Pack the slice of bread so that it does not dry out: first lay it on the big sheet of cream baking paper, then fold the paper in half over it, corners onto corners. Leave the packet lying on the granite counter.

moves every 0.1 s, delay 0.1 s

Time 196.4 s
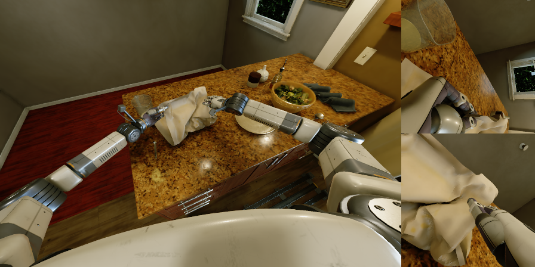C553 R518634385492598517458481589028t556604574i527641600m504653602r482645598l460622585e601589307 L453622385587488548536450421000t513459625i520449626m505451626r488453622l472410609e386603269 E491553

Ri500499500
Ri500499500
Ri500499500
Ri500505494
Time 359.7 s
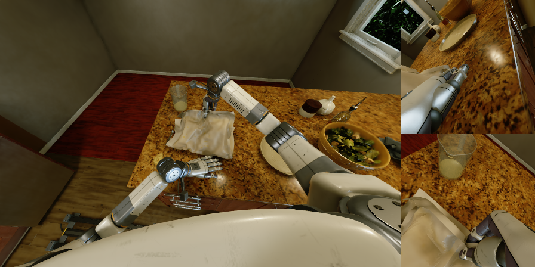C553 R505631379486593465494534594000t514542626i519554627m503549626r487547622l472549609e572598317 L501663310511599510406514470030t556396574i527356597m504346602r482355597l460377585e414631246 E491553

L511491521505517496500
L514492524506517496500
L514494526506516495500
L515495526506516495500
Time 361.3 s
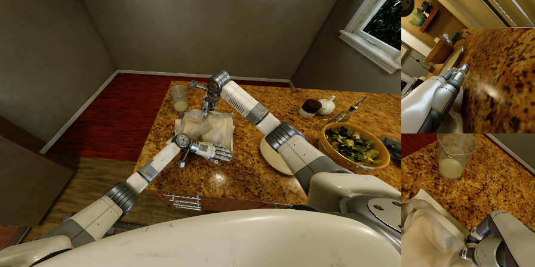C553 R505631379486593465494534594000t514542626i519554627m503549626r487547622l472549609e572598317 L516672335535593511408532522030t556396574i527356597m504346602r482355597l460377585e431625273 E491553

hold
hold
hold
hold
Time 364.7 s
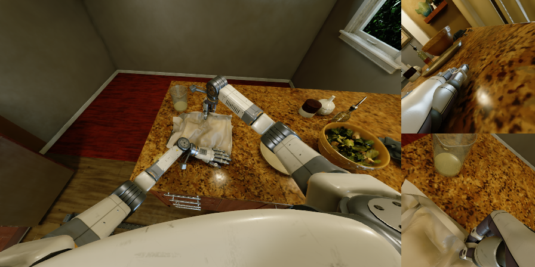C553 R505640385488593464495535593000t514542626i519554627m503549626r487547622l472549609e568598317 L516684333536593496408537512030t556396574i527356597m504347601r483355597l460378585e437625275 E491553

Lr500501500
hold
Lr500502501l501501502
hold
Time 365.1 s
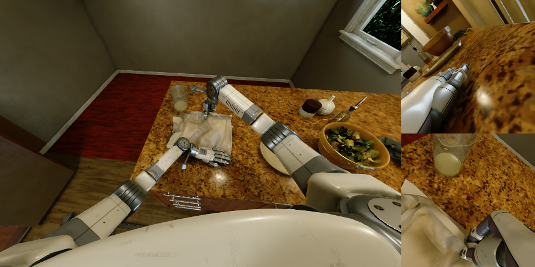C553 R505640385488593464495535593000t514542626i519554627m503549626r487547622l472549609e568598317 L516684333536593496408537512030t556396574i527356597m504347601r483355597l460378585e437625275 E491553

Lm500499500l501501502
Lm500500501r499501502
Lr499502503
Lr499501502
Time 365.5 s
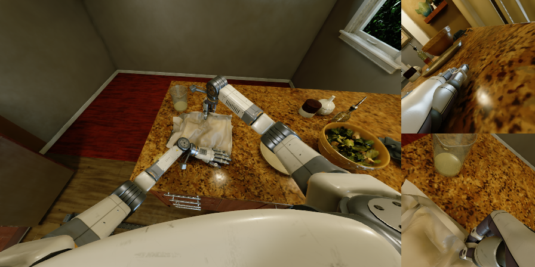C553 R505640385488593464495535593000t514542626i519554627m503549626r487547622l472549609e568598317 L516684333536593496408537512030t556396574i527356597m504346601r483355597l460377585e437625275 E491553

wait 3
Ll500501501
hold
hold
L500504499499500500500
L501504499498500500500m501501501
L501505499498500500500r500501502l500501501
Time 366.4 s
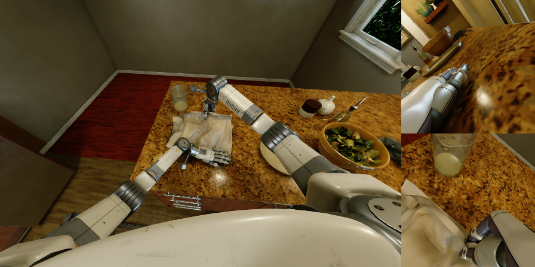C553 R505640385488593464495535593000t514542626i519554627m503549626r487547622l472549609e568598317 L516684332537593495408538511030t556396574i527356597m504346601r482355597l460377585e438625275 E491553

L501505499498500500500
L501505499498500500500
L501505499498500500500r500501501
L501505499498500500500
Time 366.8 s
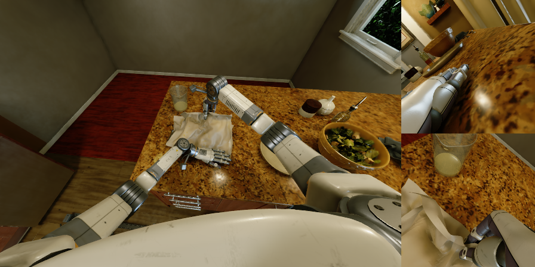C553 R506640385488593464495535593000t514542626i519554627m503549626r487547622l472549609e568598317 L516685332539592494409540510030t556396574i527356597m505346601r482354596l460377585e439625275 E491553

L501505499m500502502
Lr500501500
hold
hold
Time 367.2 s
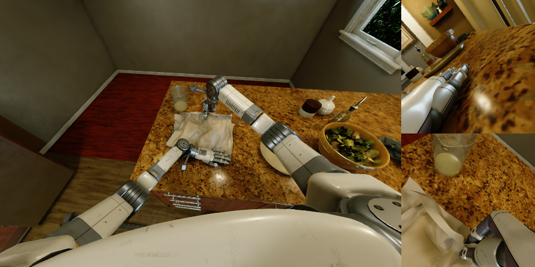C553 R505640385488593464495535593000t514542626i519554627m503549626r487547622l472549609e568598317 L517685332541591493410542510030t556396574i527356597m505346601r482354597l460377585e439625275 E491553

Lr500501499
Lr500500498
Lr500499497
Lm500502502r500498496
Lr500498494
L497498500501501503500m500502503r500497493l501502502
L493488500503501504500r500498496
L489479500505501504500r500502503
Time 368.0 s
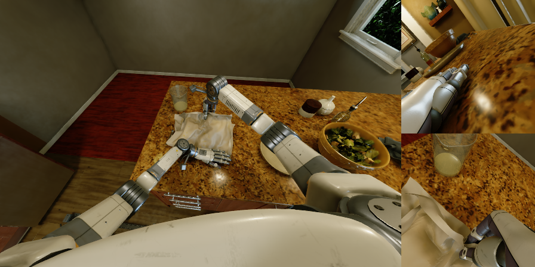C553 R505640385488593464495535593000t514542626i519554627m503549626r487547622l472549609e568598317 L516684332539592494409540511030t556396574i527356597m504347602r482352591l461378586e436625274 E491553

L486475500506501503500m499500500r500504507l500500499
L481475500506501503500m500499498r500503504l499499499
L474477501505501502500r500502503
L466479503504501501500
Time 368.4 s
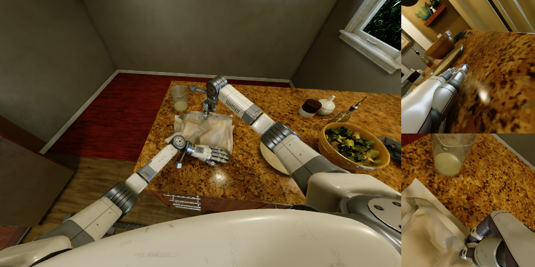C553 R505640385488593464495535593000t514542626i519554627m503549626r487547622l472549609e568598317 L509674332535594501407534515029t556396574i527356597m504348603r482354596l460378585e425625272 E491553

L459480505504501501500
L456481505503501500500
R500500500 L456482506503501500500
L458486506502502500500
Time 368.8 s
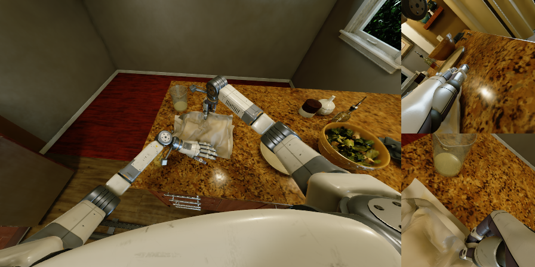C553 R505640385488593464495535593000t514542626i519554627m503549626r487547622l472549609e568598317 L491666334535594506407533518029t556396574i527356597m504347602r482355597l460378585e412622269 E491553

L462492506501502500500
L467497506
L472499507500501500500e492496500
L480500505
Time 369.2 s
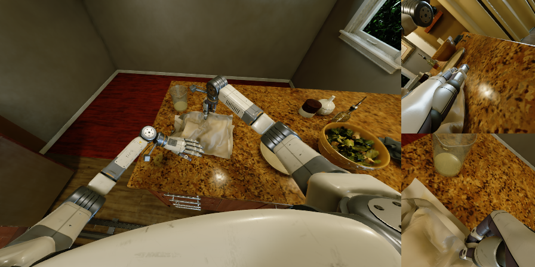C553 R506640385488593464495535593000t514542626i519554627m503549626r487547622l472549609e568598317 L476662337535593507408533521029t556396574i527356597m504347602r482355597l460378585e405619268 E491553

hold
L499501500500500501500
L501500500
hold
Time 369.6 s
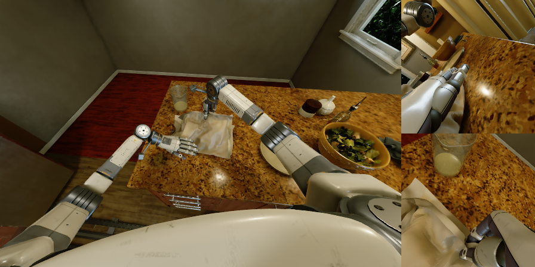C553 R506639385488593464495535593000t514542626i519554627m503549626r487547622l472549609e568598317 L472662338534594507408532521029t556396574i527356597m504347602r482355597l460378585e405618269 E491553

hold
L508503501
L522507502499501500500
L535510503498501499500
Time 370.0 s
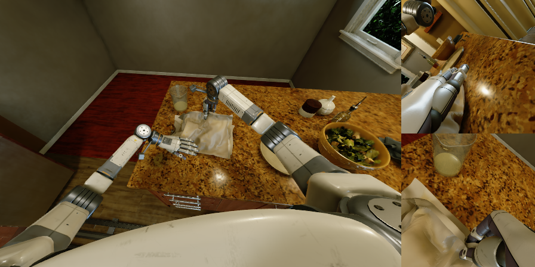C553 R506639385488593464495535593000t514542626i519554627m503549626r487547622l472549609e568598317 L475663338534594507408532521029t556396574i527356597m504347602r482355597l460378585e408619270 E491553

L541512503498500499500
L538515502497500499500
L529518501496500499500
L517521499496500499500
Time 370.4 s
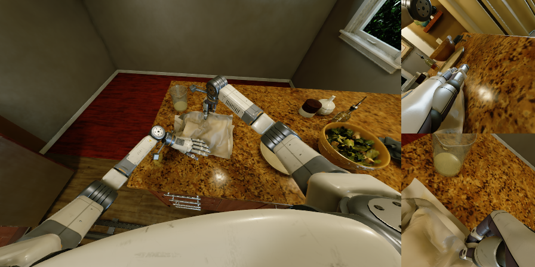C553 R505640385488593464495535593000t514542626i519554627m503549626r487547622l472549609e567598317 L490669339536593503408534521029t556396574i527356597m504347602r482355597l460378585e418620275 E491553

L506523498495500499500
L501524498494499499500
L500523498495499499500
L501519498496500499500
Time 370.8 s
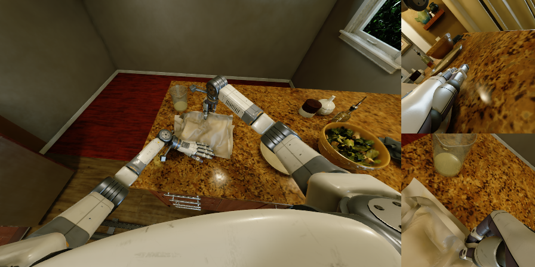C553 R506639385488593464495535593000t514542626i519554627m503548626r487547622l472549609e568598317 L493679338537593495409537517029t556396574i527356597m504347602r482355597l460378585e425621277 E491553

L500514498497500499500
L500511499497500499500
L499512499497499499500
L500511499
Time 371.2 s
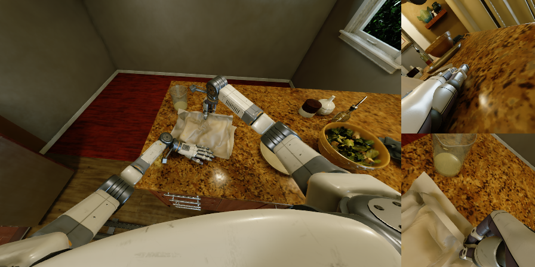C553 R506639385488593464495535593000t514542626i519554627m503548626r487547622l472549609e568598318 L494684338539592492410540516029t556396574i527356597m504347602r482354596l460377585e428621279 E491553

R500500501499500500500 L499508499498500500500r501502502
Lm500501502r502502503
Lm500501502r502503504
R500500501 L499496498
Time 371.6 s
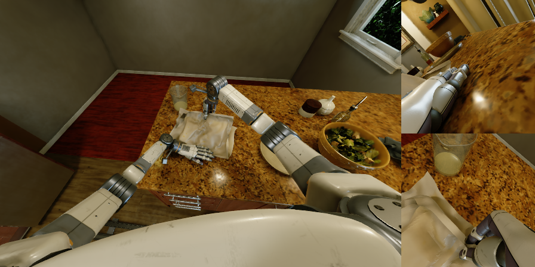C553 R506639384488592464495536593000t514542626i519554627m503548626r487547622l472549609e568598317 L494685338540591491410541515031t556396574i527356596m505345601r481353595l460377584e429620279 E491553

L499484497r502504505
L492476500500500502500
L481475504503501502500r501500500
L470479509505501501500m500500499r500499498e479495497
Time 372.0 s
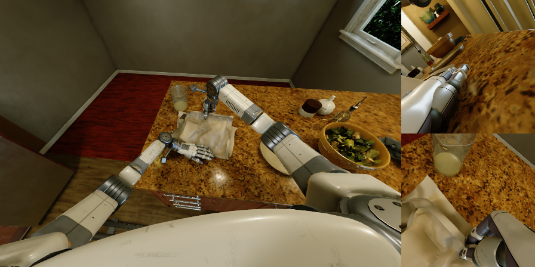C553 R506639385488592464495536593000t514542626i519554627m503548626r487547622l472549609e567598317 L491678337538592491409539515030t556396574i527356597m505347603r483357600l460377585e422620277 E491553

L462484512507502501500r499498498e480494499
L460490513507502501500
L462494513506501502500
L473503509502501501500r500500499
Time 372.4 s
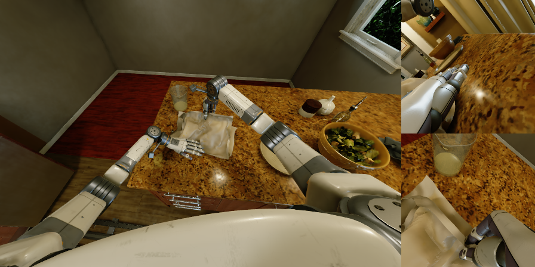C553 R506639385488592464495536593000t514542626i519554627m503548626r487547622l472549609e568598317 L476672342537593499409536521030t556396574i527356597m505347602r482355597l460378585e414617277 E491553

L486515503497500500500r500499498
L497522498494500499500r500500499
L501523498494499499500
L501520498495499499500r500501501
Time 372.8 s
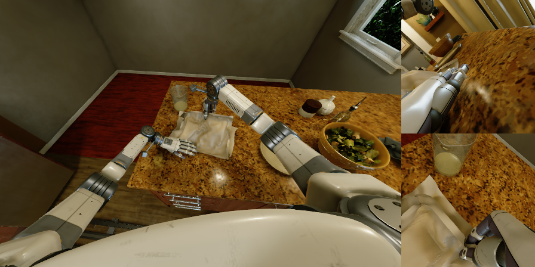C553 R506639385488592464495536593000t514542626i519554627m503548626r487547622l472549609e568598317 L470678343537593496409537520030t556396574i527356597m505347602r482355597l460377585e418616280 E491553

L500516498496500499500
L500511499497500499500
L500510499497500500500
L500509499
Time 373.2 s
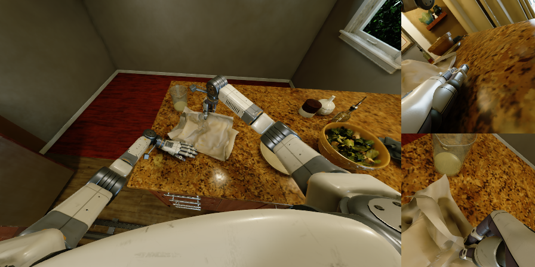C553 R506639385488592464495536593000t514542626i519554627m503548626r487547622l472549609e568598317 L470684343539592491410540517030t556396574i527356597m505347602r482355597l460377584e423615284 E491553

hold
L500504499499500501500m500500501r501502503
Lm500500501
L500497499m500501502r501503504
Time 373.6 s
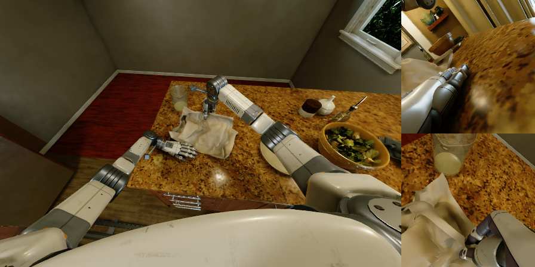C553 R506640385488592464495536593000t514542626i519554627m503548626r487547622l472549609e567598317 L471685343540591490411542517031t556396574i527356596m504345600r482353595l460376584e424614285 E491553

L499485498m500502503l500502503
L495476499501500502500m500501502r501503503
L488472501502501502500m500501500r500500501l501500500
L480473506504502501500r500499499l500500499
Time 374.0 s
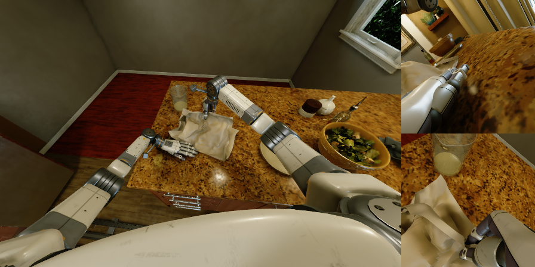C553 R506640385488592464495536593000t514542626i519554627m503548626r487547622l472549609e567598317 L469678342538592490410539517030t556396574i527356597m504347603r483357599l460378586e416615280 E491553

L472476510507503501500m500500499
L467478512508503501500m500501500
L466478512508503502500m500497496r500499499
L470480512507503502500
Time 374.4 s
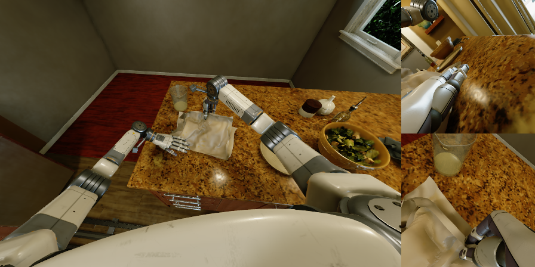C553 R506640385488592464495536593000t514542626i519554627m503548626r487547622l472549609e567598317 L457668346536593498410536524027t556396574i527356597m505351608r483356598l460378585e407611280 E491553

L476484509505502501500
L484490506503501500500
L493496503502501500500
hold
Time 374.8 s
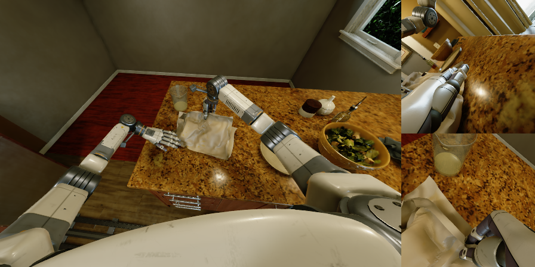C553 R506639385488592464495536593000t514542626i519554627m503548626r487547622l472549609e568598317 L448662350535593504410533529028t556396574i527356597m505350606r483355597l460378585e404608282 E491553

hold
hold
L500500499500499500500
R500501501500501500500 L501499497499493501500
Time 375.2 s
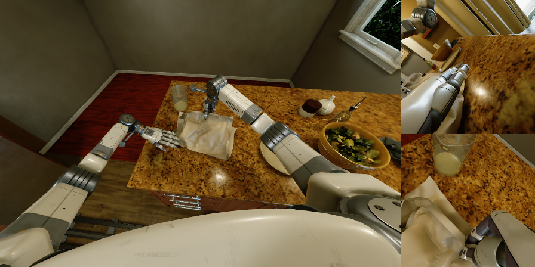C553 R506640385488592464495536593000t514542626i519554627m503548626r487547622l472549609e567598317 L448662350535594504410532530028t556396574i527356597m505350606r483355597l460378585e404608281 E491553

R500502501 L502498495498487501500e490512478
R500503501500502500500 L504497494498484500500
R500503501 L504496493498483500500
R501503502500502500500 L504496493498482500500
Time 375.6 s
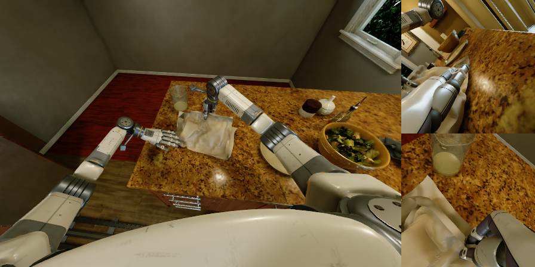C553 R506641385487592464497536593000t514542626i519554627m503548626r487547622l472549609e567598317 L449662349533594508406532511028t556396574i527356597m504350606r483355597l460378585e399613271 E491553

R501503502 L504497493497482500500
R501503502500502499500 L505499493497482500500
R501503502 L507500494498482500500
R501502502500501500500 L509501494499482500500
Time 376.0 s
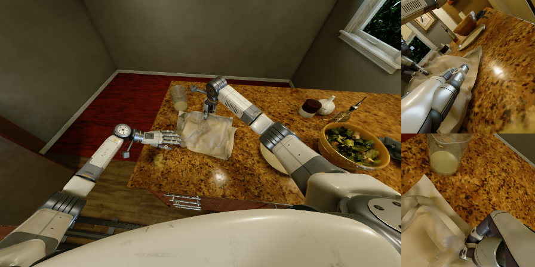C553 R506642386487592464500536593000t514542626i519554627m503548626r487547622l472549609e566598317 L451660346530595513406531485028t556396574i527356597m505350606r483355597l460378585e394616260 E491553

R500502502500502500500 L511503494499482499500
R500503502 L513505494499482498500
R500503502500501500500 L513508494499482498500
R501503502499502501500 L512512495499485498500
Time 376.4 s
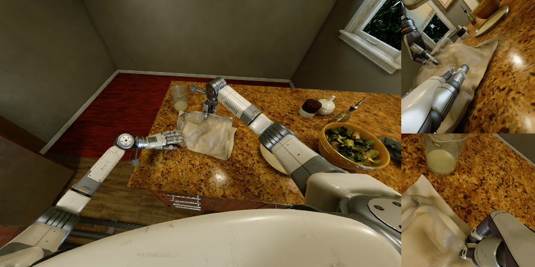C553 R506643387486592464501536593000t514542626i519554627m503548626r487547622l472549609e566598317 L455662344527595518414532459028t556396574i527356597m504350606r483355597l460378585e393619250 E491553

R500503501 L510517496499488498500
R500503501500502500500 L507522498500493498500
R500503502 L503524499500498497500
R501503502500501500500 L501525500500500497500
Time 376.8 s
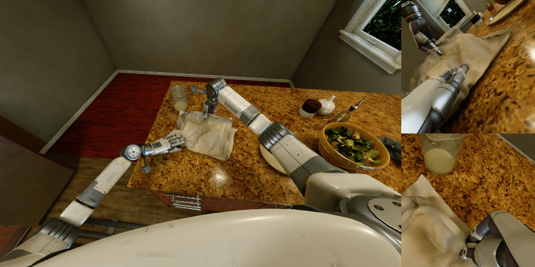C553 R506644387484592464504537593000t514542626i519554627m503548626r487547622l472549609e565599317 L459670342527594521422534447028t556396574i527356597m505350606r483355597l460378585e397623246 E491553

R501503502500501500500 L500525500500500498500
R501503502500502500500 L501524500500500498500r500501501
R500503502500502500500 L501522500500500498500m500500499l500500501
R500502502500502500500 L501517500499500498500m500497495
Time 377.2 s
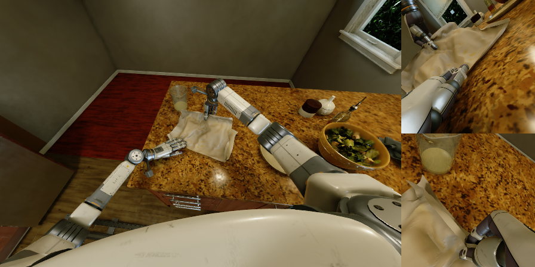C553 R506645388484592464506537593000t514542626i519554627m503548626r487547622l472549609e565599317 L460680342531593521424537447029t556396574i527356597m504349605r483355597l460377585e402626246 E491553

R500502502 L501513499499500498500m500500499
R501503502499502500500 L501513498498500499500m500500498
R501504503 L501513499497500499500m501499497r500502502l500501501
R501508505500503500500 L500510499m501499497l500501501
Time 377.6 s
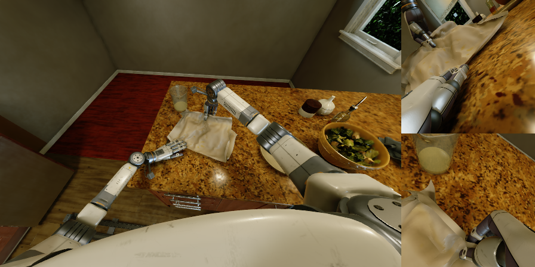C553 R507646389483592464508538592000t514542626i519554627m503548626r487547622l472549609e564599318 L460684343534591522426541447029t556396574i527356596m504347603r482354596l460376584e405627247 E491553

R502512507500504500500 Li500501501m501499496r500503503l500502502
R503514507500505500500 Lm501499495l500503503
R502513508500505500500 Lm500499495l500503503
R502513508500505499500 Lr500504504l500503503
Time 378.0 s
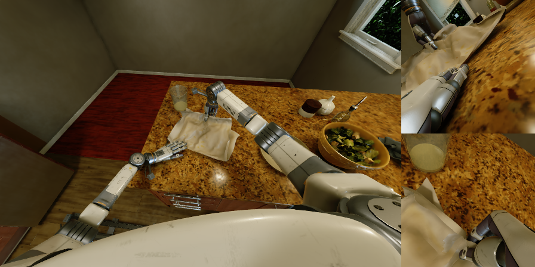C553 R507651391480592465513538592000t514542626i519554627m503548626r487547622l472549609e561599318 L460685342535591521426541447030t556396574i526356596m505345598r482353595l460376584e405628247 E491553

R502512507500504499500 Lm499498499r500504505l500503503
R501508504501503500500 Li501501501m500502505r500505505l500503503
Lm500503506r500505506l500503503
R501501501
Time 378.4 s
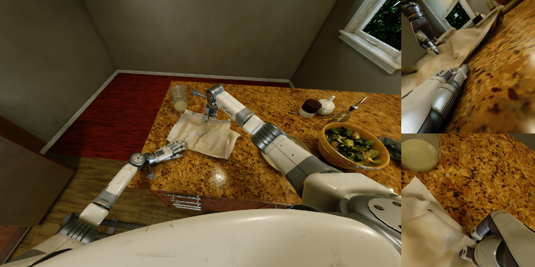C553 R508655393479592466518537591000t514542626i519554627m503548626r487547622l472549609e560600318 L460685342535591521426541447031t556396574i527356596m504344598r482354595l460377585e405627247 E491553

Lm500502503r500505506
Li500501501m500502503r500505506l500502503
Lm500503503r500505506
Lm500503504
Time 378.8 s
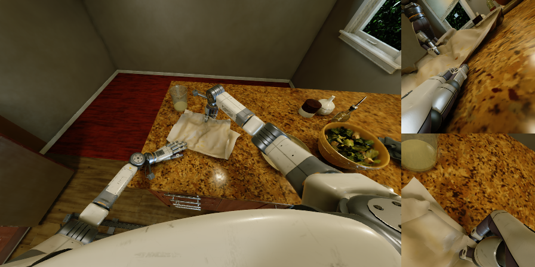C553 R508655393479592467518537591000t514542626i519554627m503548626r487547622l472549609e560600318 L460685342535591522426541447030t556396574i527357597m504345600r482354596l460378585e405628247 E491553

Lr500506506
Lm500503504
Ll500501501
Lr500505506
Li500499500m500503504
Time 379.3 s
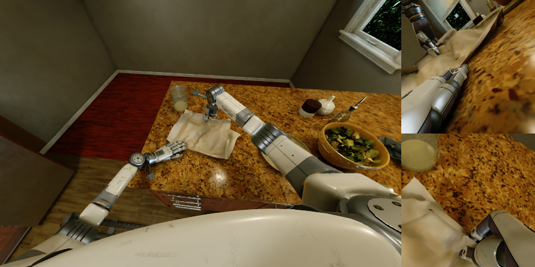C553 R508655394479592467518537591000t514542626i519554627m503548626r487547622l472549609e560600318 L460685343535591522426541447030t556396574i527357597m504346601r482355597l460378586e405628247 E491553

hold
Lm500504504
Li500500499m500502502r500506506l499500500
Li500501500m500502502
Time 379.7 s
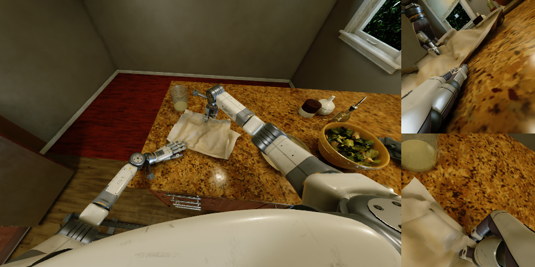C553 R508655394479592467518537591000t514542626i519554627m503548626r487547622l472549609e560600318 L460685342535591522426541447030t556396574i527356597m504346601r482355597l460378586e405628247 E491553

Lm500504504
hold
Li500499500m500505504
hold
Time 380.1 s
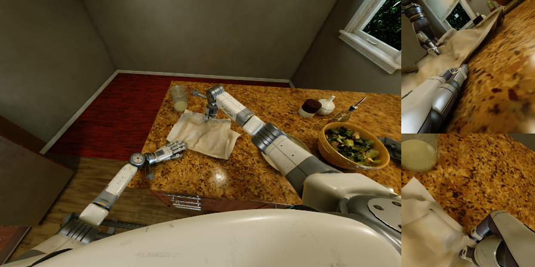C553 R508655394479592467518537591000t514542626i519554627m503548626r487547622l472549609e560600318 L460685342535591522426541447030t556396574i527357597m504346601r482355597l460377585e405628247 E491553

Lm500505505
R500500500 Li500500499r501506507l501500500
R501495497 Li500499498m500505506
R502491494500501500500 Lm500504505
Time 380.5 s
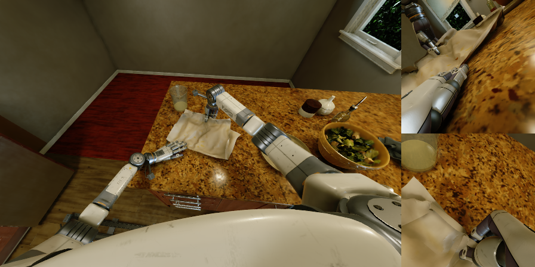C553 R508654393479592467518537591000t514542626i519554627m503548626r487547622l472549609e561600317 L460685342536591522426542447029t556396574i527357598m505347601r482355597l460377585e405628247 E491553

R503488492499502500500 Li500499498m500504505
R503487492499502500500
R503487492 Li500499498
R503488492500501500500 L500504499r500506506
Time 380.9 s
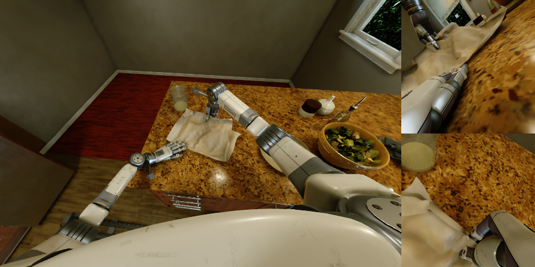C553 R509649389478592467520537591000t514542626i519554627m503548626r487547622l472549609e565601316 L460685343536591522426542447029t556396574i527358599m505347602r482355598l461377585e405628247 E491553

R502493495 L500495498l499500500
L498484498i500498497m499504505
L494476501499500502500i500497496m499502503r500504503
L488474505500500503500m500498498r500498498
